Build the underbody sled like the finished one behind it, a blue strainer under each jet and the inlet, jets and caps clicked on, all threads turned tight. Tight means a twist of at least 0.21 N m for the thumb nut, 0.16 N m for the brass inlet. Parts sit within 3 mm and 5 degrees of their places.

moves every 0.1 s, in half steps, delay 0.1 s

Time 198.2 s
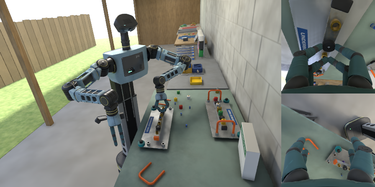C525 R453643435501600500474500597112t518435631i519565631m481565631r481435631e391591480 L521668525500595469600500501024t518521630i519481630m481495625r481506625e576604593

L494500505500554500500
L489500506500592500500t501485496i500522492m500506498r500494498
L488500510500618500500t501488497i500518494m500503499r500497499e515458503
L489500512500634500500t500485496i500521492m500506498r500494498
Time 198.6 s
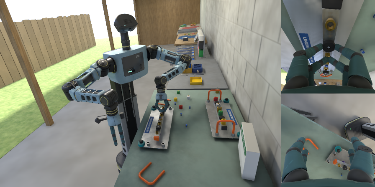C525 R453643435501600500474500597112t518435631i519565631m481565631r481435631e391591480 L520668525492595470596500474024t518521630i519481630m481495626r481506626e578602595

L490500513500640500500t500483494i500524489m500510495r500490495
L491500515500642500500t500481493i500526488m500512494r500488494
L494500518498644501500t500479492i500529486m500514492r500486492
L497500518498644501500
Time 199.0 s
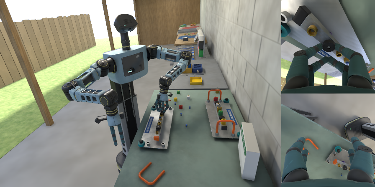C525 R453643435501600500474500597112t518435631i519565631m481565631r481435631e391591480 L517668528474595486547500412024t519521630i519481631m481495626r481506626e579595592

L501500517498644501500r500486492
L503500516500644500500
L505500516500644500500
L509502514500644500500
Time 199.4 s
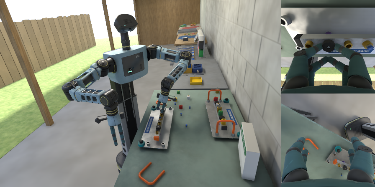C525 R453643435501600500474500597112t518435631i519565631m481565631r481435631e391591480 L517668531472595511464500407023t519520630i519481631m481495626r481506626e576594585

L510502512500646500500
L512500508500646500500
L514500507500644500500t500482493i500531485e465482448
L515500503500644500500e468478454
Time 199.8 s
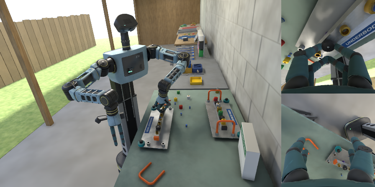C525 R453643435501600500474500597112t518435631i519565631m481565631r481435631e391591480 L520668533490595529406500466023t519520630i519480631m481495626r481506626e571593575

L514502499499644498500e474472462
L512502496499646498500
L511500494499646498500
L508500491500646500500
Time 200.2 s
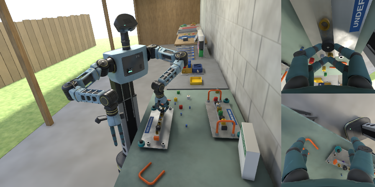C525 R453643435501600500474500597112t518435631i519565631m481565631r481435631e391591480 L523668533515595527413500548023t519520630i519480631m481495626r481506626e566588568

L507500489500644500500
L503502487500644500500
L500500487500644500500
L496500485500646500500
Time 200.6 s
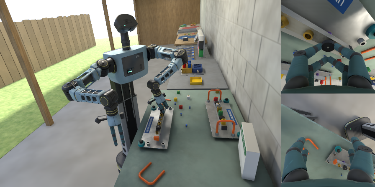C525 R453643435501600500474500597112t518435631i519565631m481565631r481435631e391591480 L525668530530595506479500598023t519520630i519480631m481495626r481506626e565583566

L493500488500642500500
L491500492500624500500i501532484
L491500495500598500500t500486495i501525489m500511494r500489494
L493500498500560500500t500495498i500509497m500504498r500496498
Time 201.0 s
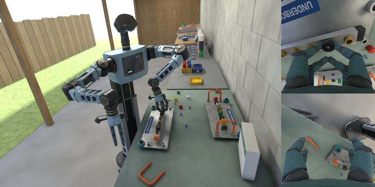C525 R453643435501600500474500597112t518435631i519565631m481565631r481435631e391591480 L524668527525595482558500581023t519520630i519480631m481495626r481506626e567576569

Lt500501500i500499500m500499500r500501500
Lt500503500i500497500m500497500r500503500
L498500504498498501500t500504500i500495500m500495500r500505500
L501500504498476501500t500508501i500492500m500485503r500515503
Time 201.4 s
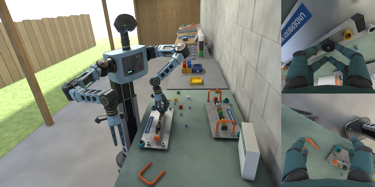C525 R453643435501600500474500597112t518435631i519565631m481565631r481435631e391591480 L523668526520595476577500563028t519522630i519478631m481493627r481508627e568574570

L504498507500446500500i500494500m500483504r500516504
L506498511500408500500t500502500i500497500m500486503r500514503
L507498515500382500500m500491502r500509502
L505498516499364498500m500495501
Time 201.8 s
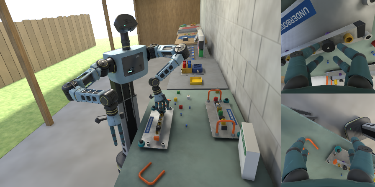C525 R453643435501600500474500597112t518435631i519565631m481565631r481435631e391591480 L524668527525595482558500582041t519529631i519472631m481478630r481523630e567576569

L501498517499360498500
L497500518500358500500m500498500
L494500518500358500500r500501500
L493500516500358500500
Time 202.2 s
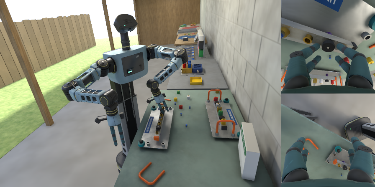C525 R453643435501600500474500597112t518435631i519565631m481565631r481435631e391591480 L525668530530595506479500598040t519528631i519472631m481473631r481527631e565583566

L491498515500358500500
L489500512500358500500
L488500510500358500500
L485500507499358498500
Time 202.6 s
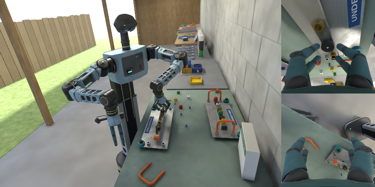C525 R453643435501600500474500597112t518435631i519565631m481565631r481435631e391591480 L523668533515595527413500549040t519528631i519472631m481472631r481528631e566589568

L484500503499358498500e526516538
L486500499500358500500e530514546
L486500496500358500500e532512552
L489498493500358500500e531512554
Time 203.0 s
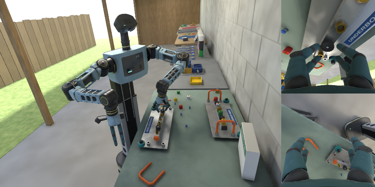C525 R453643435501600500474500597112t518435631i519565631m481565631r481435631e391591480 L519668533490595529406500466040t519528631i519472631m481472631r481528631e570593575

L490498490500358500500e531508557
L493498488498356501500e528506557
L496500488498356501500
L498500488500356503500
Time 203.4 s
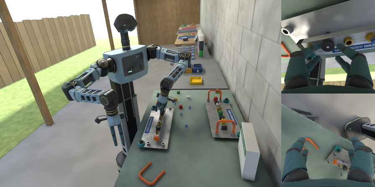C525 R453643435501600500474500597112t518435631i519565631m481565631r481435631e391591480 L517668531472595511464500407040t519528631i519472631m481472631r481528631e576594584

L501500489500358503500
L506498488500358503500
L508498491501358502500
L511498491500358500500
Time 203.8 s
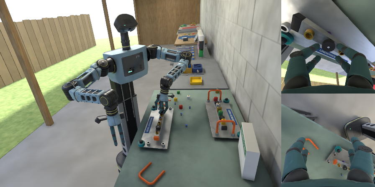C525 R453643435501600500474500597112t518435631i519565631m481565631r481435631e391591480 L517668527473595485546499411040t519528631i519472631m481472631r481528631e579596593

L512500496500360500500e491532502
L512500496498378501500
L510500500498402501500t499495500i500506500m500506500r500494500
L507498499498438501500t499489500i500512500m500512500r500488500
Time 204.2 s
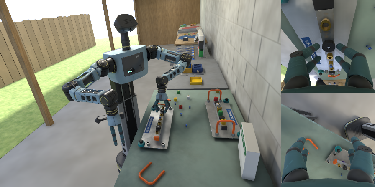C525 R453643435501600500474500597112t518435631i519565631m481565631r481435631e391591480 L520668526492595470596500473040t519528631i519472631m481472631r481528631e578601594

Lt500489500i500512500m500512500r500488500
Lt500499500i500502499m500501499r500499499
L498500504500498500500t500495498i500510496m500507497r500493497
Lt500487494i500522490m500517492r500483492
